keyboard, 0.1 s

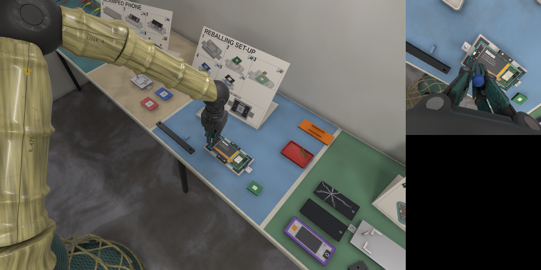R 35 765 538, 0 100 0, 90 0 -44, 8. Base. Camera 856, -1 81 58, 100 1 0

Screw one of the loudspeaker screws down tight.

> a1 w2 e4 x2
